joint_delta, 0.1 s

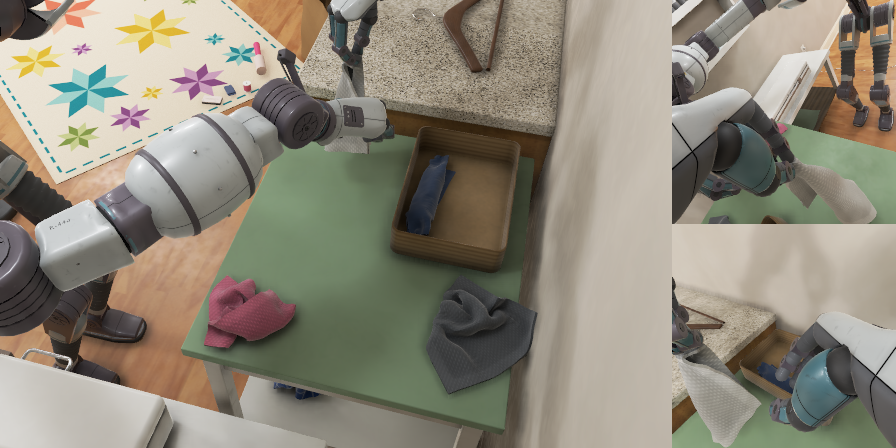R joints 119 38 -84 94 -90 46 -129, 821 39 284, -18 57 -80, 96 30 -1, 26, tips 21 35 154, 30 81 155, 5 82 155. L joints 120 31 -68 63 120 -113 -86, 789 174 353, 0 0 -100, 66 75 0, 0, tips 23 -51 152, 29 -70 155, 6 -64 153. Torso joints 407. Camera 1004 -855 1079, -16 63 -76, 97 23 -1

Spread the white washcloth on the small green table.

R475501523495546478471501t500500500i500500500m500500500 L538485430473536473418500t501479491i500517493m500504498 T498
